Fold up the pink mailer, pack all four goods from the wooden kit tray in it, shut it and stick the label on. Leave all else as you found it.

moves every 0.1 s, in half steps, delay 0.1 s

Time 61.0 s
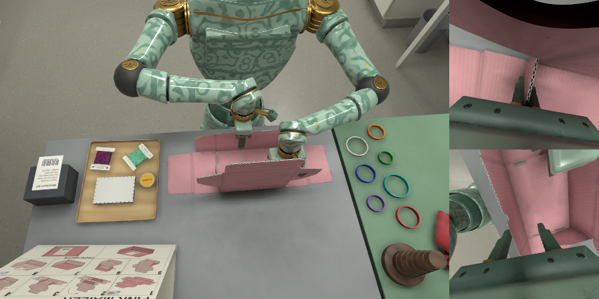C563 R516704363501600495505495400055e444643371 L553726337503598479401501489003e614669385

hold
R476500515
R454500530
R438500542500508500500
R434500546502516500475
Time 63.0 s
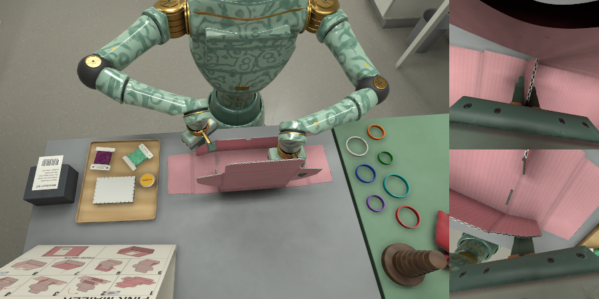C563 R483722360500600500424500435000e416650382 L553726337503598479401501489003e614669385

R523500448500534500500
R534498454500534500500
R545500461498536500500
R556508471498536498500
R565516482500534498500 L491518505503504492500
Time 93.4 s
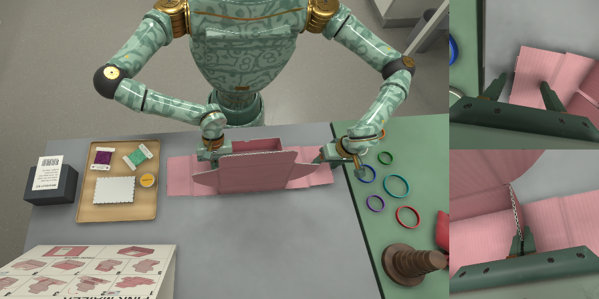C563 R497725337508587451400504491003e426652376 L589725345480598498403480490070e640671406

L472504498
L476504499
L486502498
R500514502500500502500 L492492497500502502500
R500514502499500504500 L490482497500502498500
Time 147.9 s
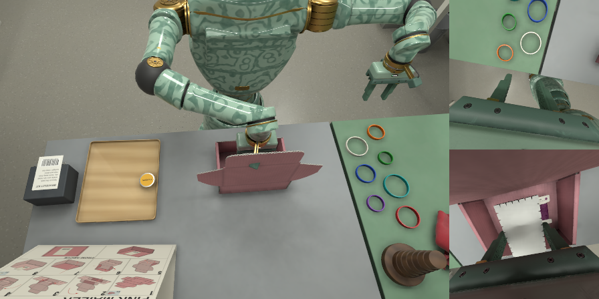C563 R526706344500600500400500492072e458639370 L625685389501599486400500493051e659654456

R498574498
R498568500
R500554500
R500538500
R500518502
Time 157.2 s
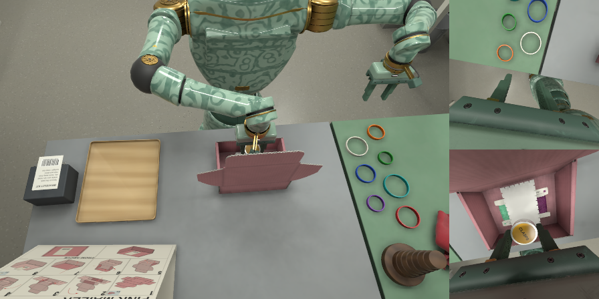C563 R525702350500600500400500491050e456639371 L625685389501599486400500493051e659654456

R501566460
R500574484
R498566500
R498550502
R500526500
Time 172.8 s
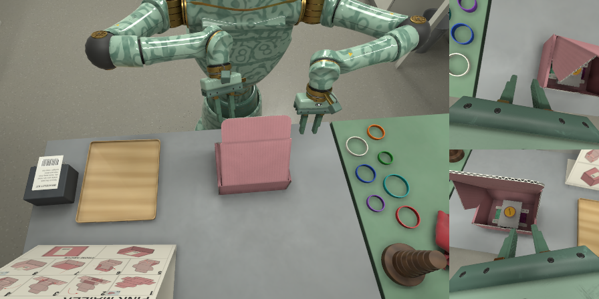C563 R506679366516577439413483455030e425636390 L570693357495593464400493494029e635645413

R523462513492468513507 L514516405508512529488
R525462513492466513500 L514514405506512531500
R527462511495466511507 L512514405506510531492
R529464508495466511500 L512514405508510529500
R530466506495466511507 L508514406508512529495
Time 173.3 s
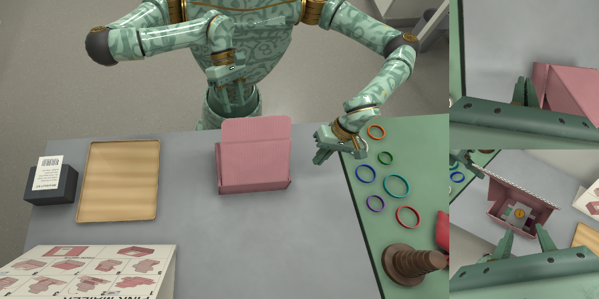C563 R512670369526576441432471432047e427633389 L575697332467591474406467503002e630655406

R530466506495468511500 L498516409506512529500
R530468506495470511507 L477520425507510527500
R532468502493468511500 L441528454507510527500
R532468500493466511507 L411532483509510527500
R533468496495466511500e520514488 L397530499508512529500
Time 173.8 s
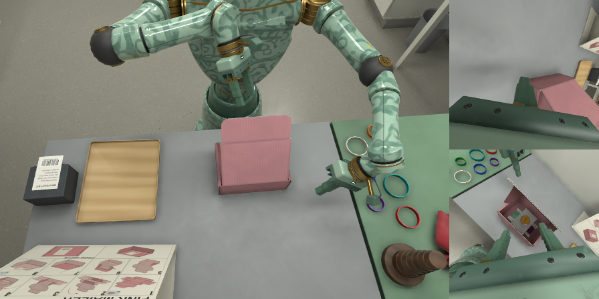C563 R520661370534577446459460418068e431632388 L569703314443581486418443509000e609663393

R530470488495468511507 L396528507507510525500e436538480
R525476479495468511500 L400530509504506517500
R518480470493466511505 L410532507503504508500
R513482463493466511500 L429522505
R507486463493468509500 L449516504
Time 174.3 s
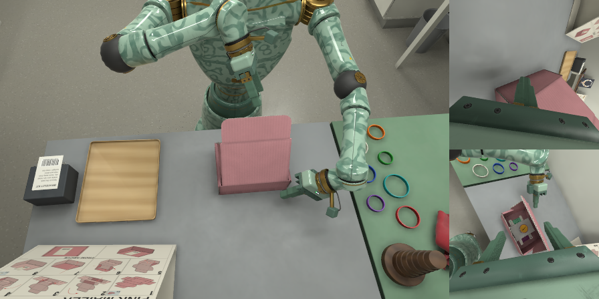C563 R527655366541578453486454412080e436636385 L546711315430571494429431511000e597670390

R507490463493474507500 L475508503
R506492467495482505500
R502494482498490504500
R501496496
hold
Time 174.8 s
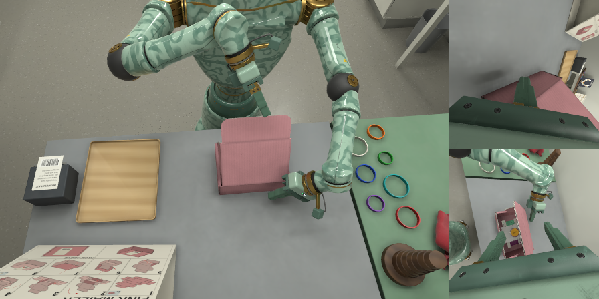C563 R528653357545579459508450414080e438640383 L540713315430571494429431511000e593671389

hold
hold
hold
R502520488500500500493 L499498508
R501542476500500500488 L498498516
R502550472 L500500518
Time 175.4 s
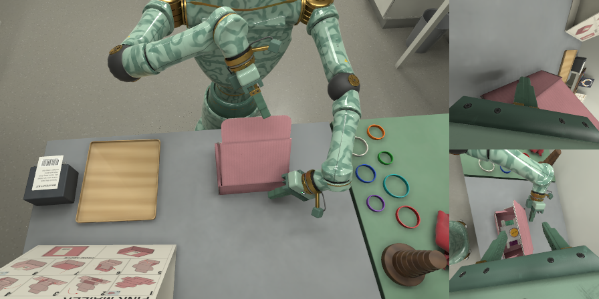C563 R529657355545579459508450414068e438644383 L539713316430571494429431511000e596672390

R501542476500502500497 L499498520
R500532484 L499498520
R501522490498500500500 L499498520
R501512494
hold
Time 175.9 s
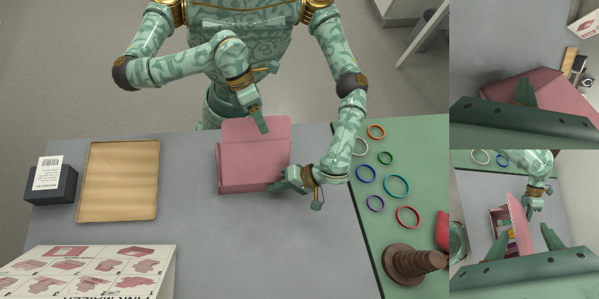C563 R529665350545579458508450414065e438650382 L539713320430571494429431511000e602673392

hold
hold
hold
R500498502500500500460 L500500502
R500498502500500500460
R500498502500500500460
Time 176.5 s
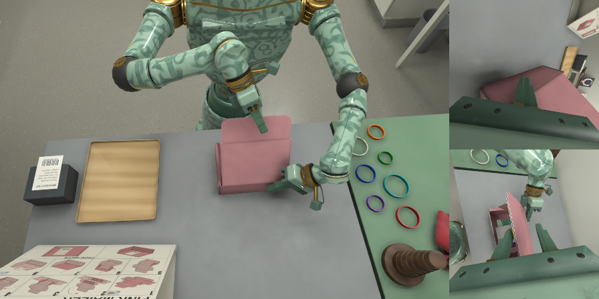C563 R529665350545579458508450414025e438650382 L539713320430571494429431511000e602674392

R500498502500500500475
hold
hold
R499502504492500499500
R499506510476500499500
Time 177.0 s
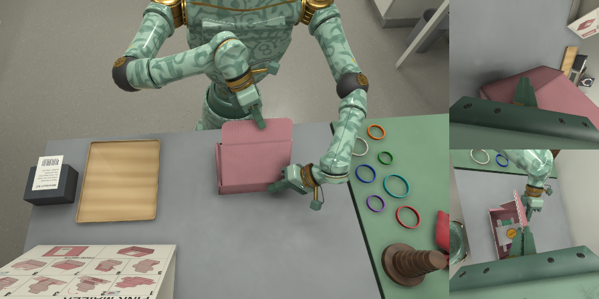C563 R529665350545578457508448415002e438651382 L539713320430571494429431511000e602674392

R498510514464500497500
R498512516460500497500
R498512514460500497500e490540503
R498514512460500499500
R499514510458500499500 L500498502
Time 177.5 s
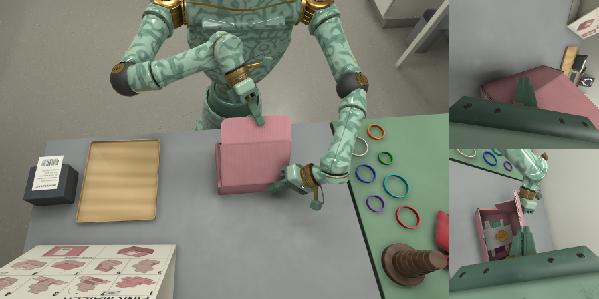C563 R528668354547558433506423437002e434659383 L539713320430571494429431511000e602674392

R499516508458500499500
R499516506460500497500
R499518506460502497500
R499520504458502499500
R500520502460502499500
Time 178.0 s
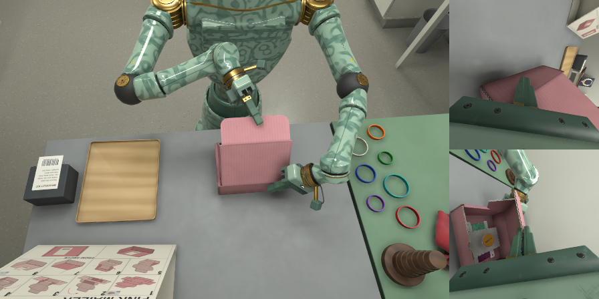C563 R528672356548528417502405469002e433672385 L539713320430571494429431511000e602674392

R500520500460500499500
R500520500462500499500
R500520500462502499500e495528511
R498520498462502499500e497522510
R499520496460502499500e499520508
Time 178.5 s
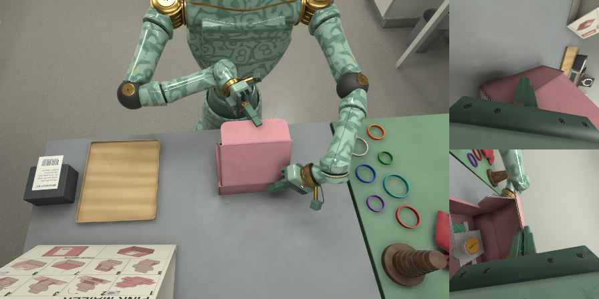C563 R529676357549495413499400505002e431680388 L539713320430571494429431511000e602673392

R499522496460502499500e501522506
R499520494462504499500e507520505
R499520492462504497500e509518505
R499518490462502499500e512516504
R499518490462502499500e514518502
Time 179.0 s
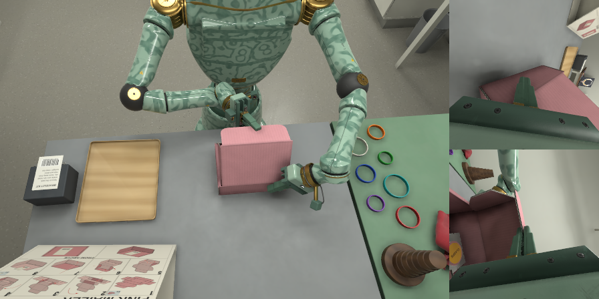C563 R529681356549462421496409541002e432685389 L539713320430571494429431511000e602673392

R499516492470502498500e514516500
hold
hold
hold
hold
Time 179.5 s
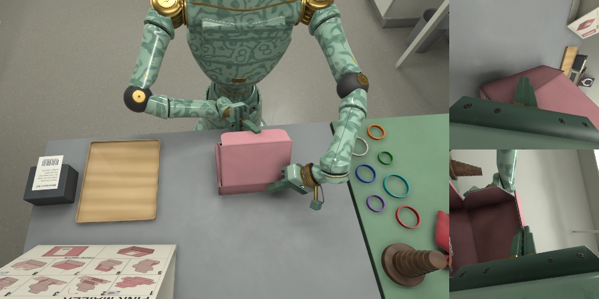C563 R529683355548451427494415553002e434687389 L539713321430571494429431511000e602674392

R498502500500502500528
hold
hold
R500500500502502500500
R500496502510502501500
R499492506526500503500
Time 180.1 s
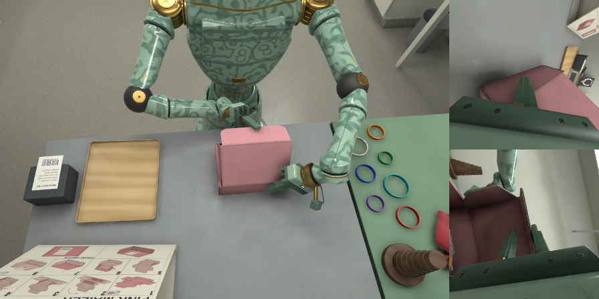C563 R528683355547452426495415552031e433687389 L539713321430571494429431511000e602674392

R499488510536500503505
R498486514540500503500e490488501
R500484514540500503504e494488497
R500482516540500503500e499488496
R500482516542500501504e502492496
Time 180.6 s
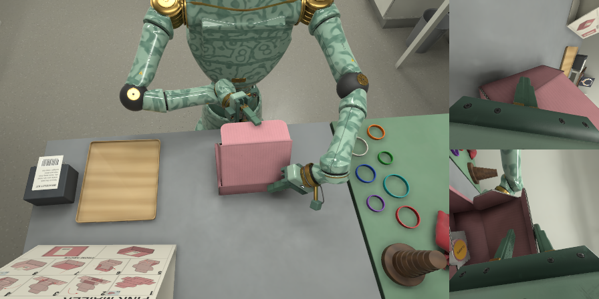C563 R528680358548480415498403522040e431684389 L539713321430571494429431511000e602674392

R498482516542500501500e507492495
R500482518540500503500e513494494
R499480522540500503500e519494490
R499476524542500503500e526490489
R499474524542500503500e530486486
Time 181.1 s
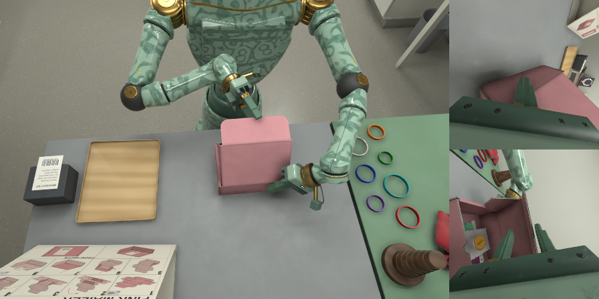C563 R528675362549513414501401485044e434682387 L539713320430571494429431511000e602674392

R499470520536502503504e533478482
R501468510528502504500
R502466500524504503500
R500464498522504503500
R505462491522506505510
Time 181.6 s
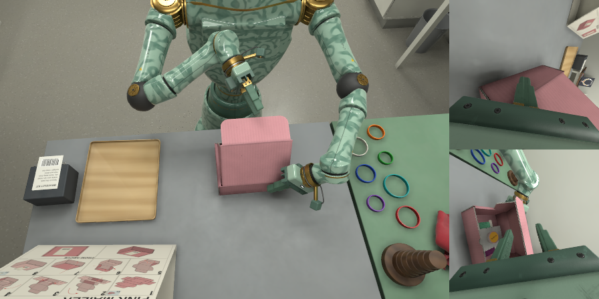C563 R528667365546538420504409459048e442674383 L539713320430571494429431511000e602674392

R513458473521510507500
R519456462519512508507
R519454458519512508500
R516468456523510507515
R510492453528504504500
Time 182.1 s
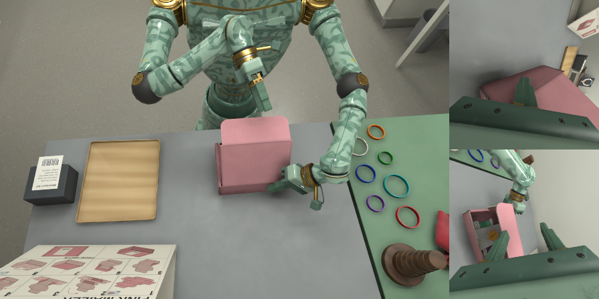C563 R532656356536555425505418443078e451658380 L539713320430571494429431511000e602674392

R505522464528500502505e512512500
R500548488524500501500e504528501
R499558510516500502500
R497556524
R496556528500500500500
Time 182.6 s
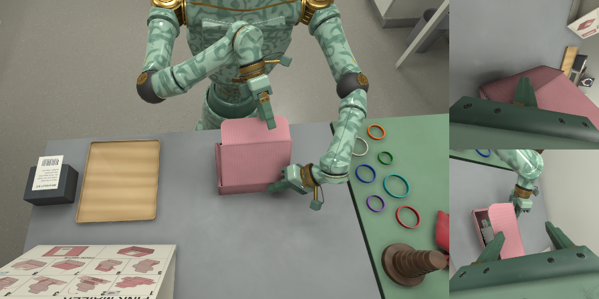C563 R533665352533570437507432427085e451663380 L539713320430571494429431511000e602674392

R496562528494500499500
R497566522488500500500
R498566514482500500500e492570515
R499562504478500499495
R501554496476500499500
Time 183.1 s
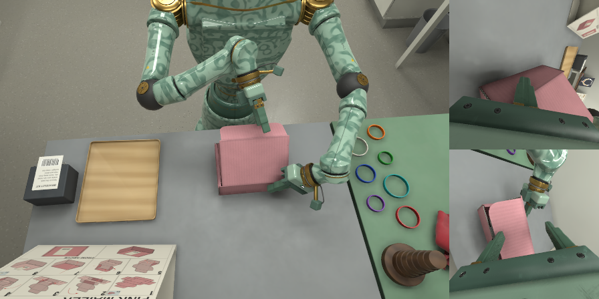C563 R532681357534563431506425434084e448678383 L539713321430571494429431511000e602674392

R501546492476500499490
R499544492476500499500
R499540492478500499485
R501534496482500500500
R500526500488500500487
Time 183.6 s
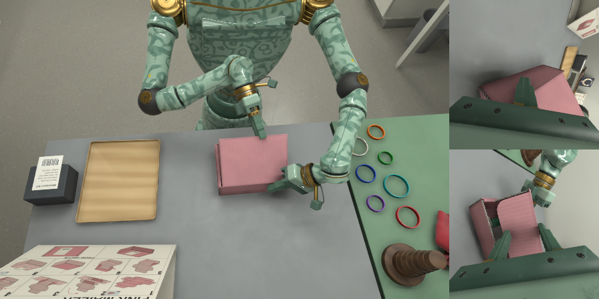C563 R532692356535548419504413451055e445688387 L539713321430571494429431511000e602673392

R499520506
R499518508498500500488
R498518512504500501500
R498514512514500502497
R498508514526500501500
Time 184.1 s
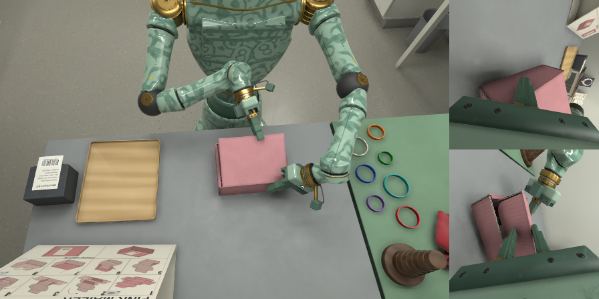C563 R532698358535546419504412452030e444691389 L539713320430571494429431511000e602673392

R500504512536500503500
R501504510538500503500
R501506510540500503511
R500508514540500503500
R500512518536500503523
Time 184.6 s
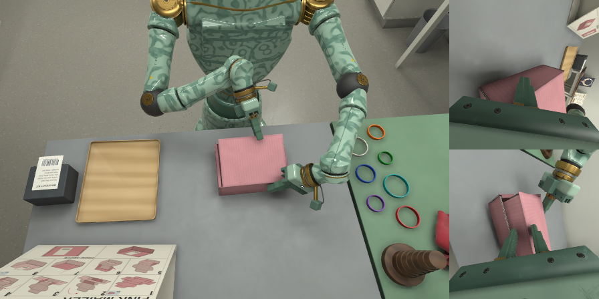C563 R532699361533571437507432427040e447688387 L539713321430571494429431511000e602674392

R497518522532500502500
R497526522524500501506
R497536520
R498540514504500501500
R499534508
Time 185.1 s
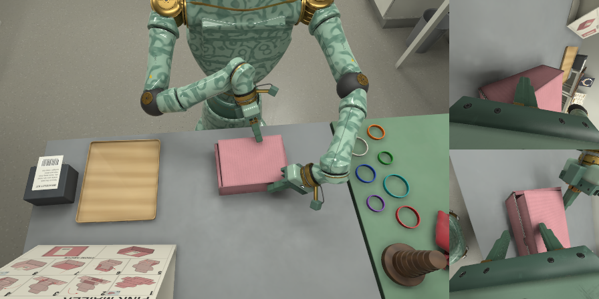C563 R531706366532582453508448415060e447690388 L539713320430571494429431511000e602674392

R499528504
R500522502
R500516502
R500512502
R500508502
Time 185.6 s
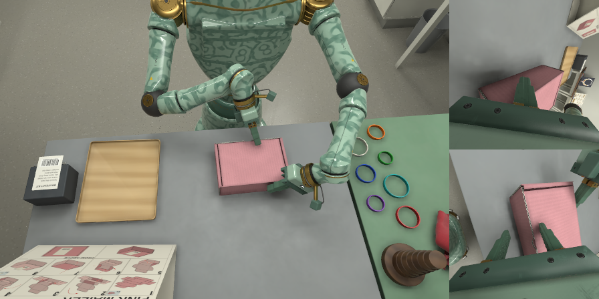C563 R531712367532582453508448415060e446693390 L539713321430571494429431511000e602674392

hold
hold
hold
hold
R500478502506512499495 L511482479495494489510
R496452499508524497491 L523464465491490479509
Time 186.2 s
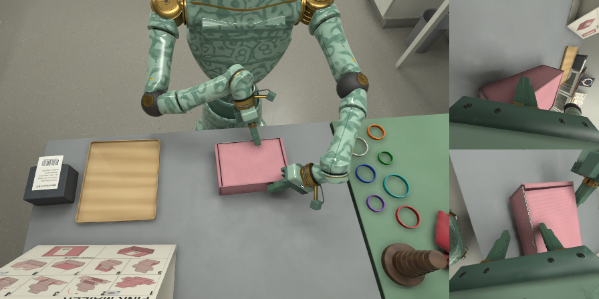C563 R531712367532582452507448415061e446692389 L539713320430571494428431511000e602672392

R485432494509530495500 L527442477489488472500
R471432488511534495495 L526434505488486468505e540432505
R452446478511534495500 L523428523488486466500
R438464468511534495495e461458493 L522430535488486466505
R428476463511536495500e453470502 L522442547488486466500
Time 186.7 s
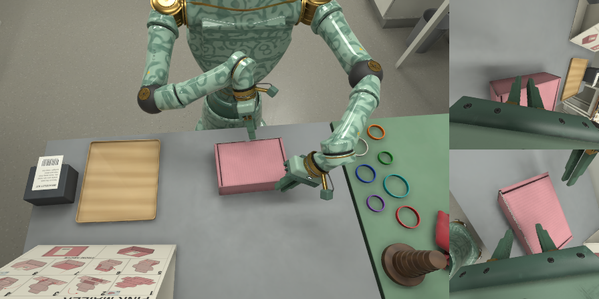C563 R525698364523585452483455413047e446679384 L545699318450584480413451508013e608659392

R428478463509536495496 L526456562488486468504
R430478465509534495500 L533470573488486468500
R428480467509534495495 L534484579488488466505
R428480465509534495500 L532492579490488466500
R430480465508534497497 L532494579490486468503
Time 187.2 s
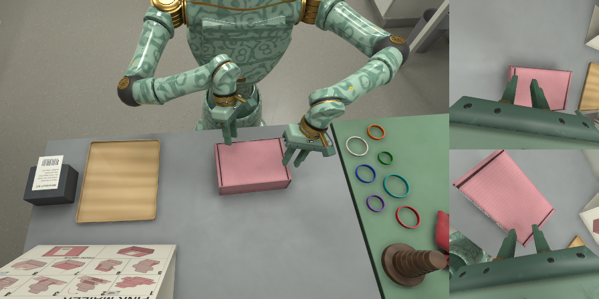C563 R505692353511588454452465420033e430669385 L553688336483592464402481499027e620641400

R439482470508530497500e469478508 L529494570492488471500
R450486478506524497500e477486507 L523496555493490477500
R472492486504514499500e487492504 L512498532496494485500
R489496495 L504498513
hold
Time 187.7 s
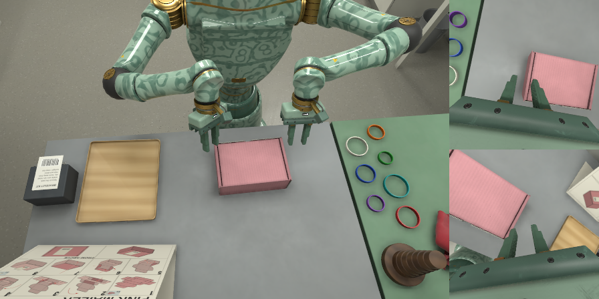C563 R493689346504591458435471430030e425666387 L558687350504590457400500491030e621634404

hold
hold
hold
hold
L498500500
hold
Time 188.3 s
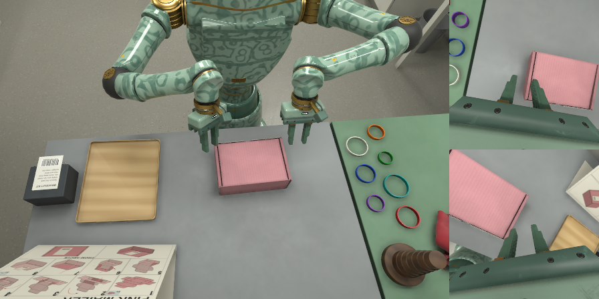C563 R493689346504591458435470430030e425666387 L558687350504590458400500491030e621634403

hold
L500498502
hold
B498497498
B491490492
B482481485
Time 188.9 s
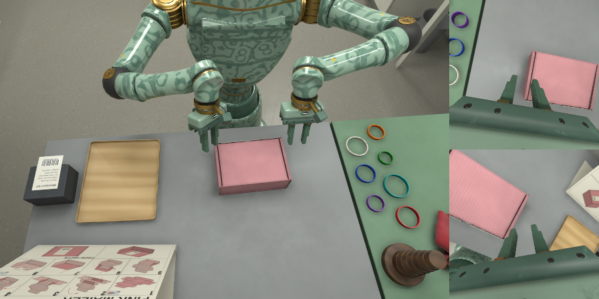C563 R492689347503591458435470430030e423666389 L557688350503591458400500491030e618634404

B475474479
B472471477
B474473478
B481479484
B490489491
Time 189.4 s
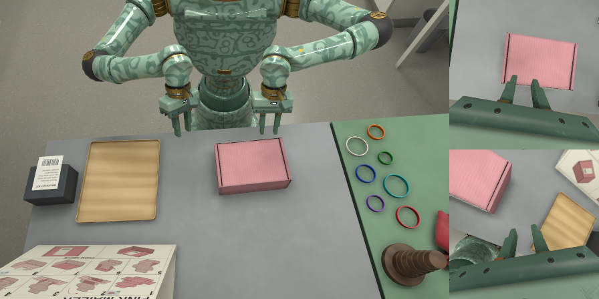C563 R468689361501591458430470435030e403666408 L532687360501590457400500499030e599634408

hold
hold
hold
hold
hold
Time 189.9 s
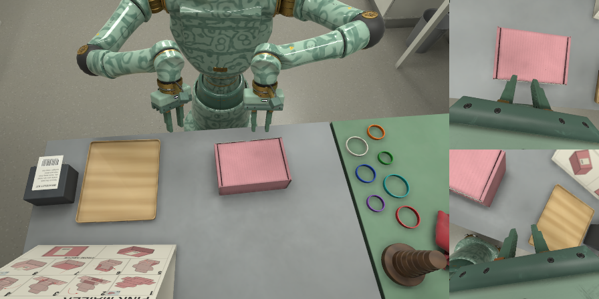C563 R465689363500591458429470436030e401666409 L530687360500591458400500500030e598634409

hold
R470502498
R434504496498498500503
R406504492492488501500
R397504489486476502500e431552568
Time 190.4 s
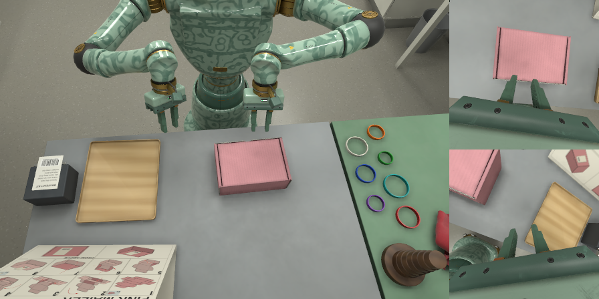C563 R457690362501590457430470435033e393669415 L530687361500591457400500500030e598634409

R393506486483468504500e432558578
R391506486481468506503e437550585
R391506488479468505500
R393504488479468505500
R393504488479468505500
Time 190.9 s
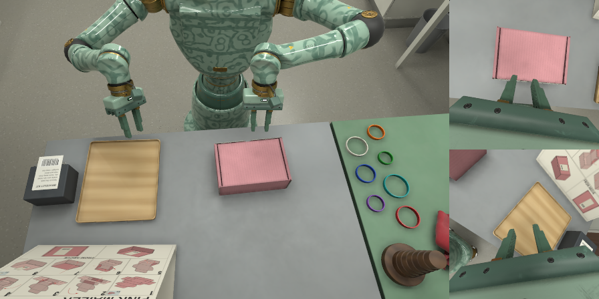C563 R432691358511584446449459425036e379679432 L530687360500590457400500500030e598634409

R393504488479468505503
R393504488479466505500e469504573
R395502489481466506500e478504558
R395504489481468506500e486504545
R394504490479468505503e492506529
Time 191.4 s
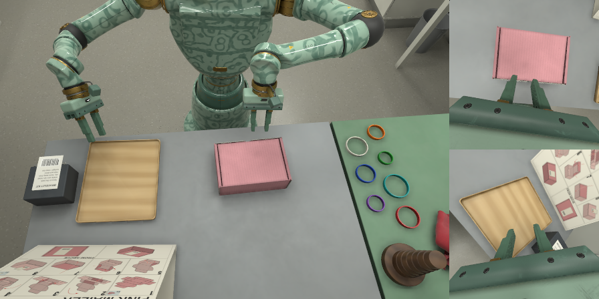C563 R404693355526574438473444422039e369681452 L530687361500591457400500500030e598634409

R394504490479468505500e501512510
R394504490481468506500
R394506490481468506500
R398506491481470504500
R418506494488478502500
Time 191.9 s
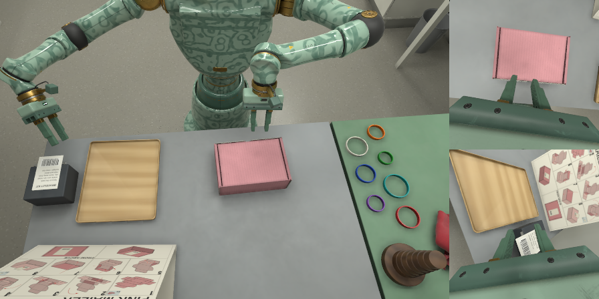C563 R373694351544563436500429430042e370683450 L530687361500590457400500500030e598634409

R442504495494486503503
R470500498498494504500
hold
hold
R500500500
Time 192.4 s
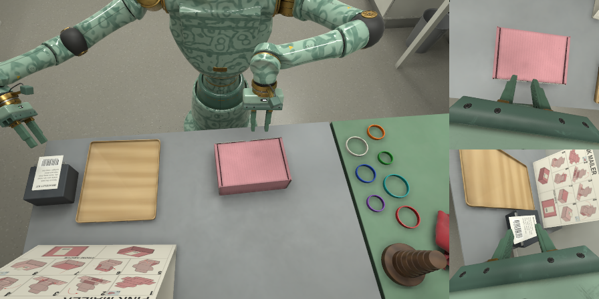C563 R362695350549560437506426434045e372680444 L530687360500590457400500500030e598634409

hold
hold
hold
R503516504484500500500
R505534509468500498500
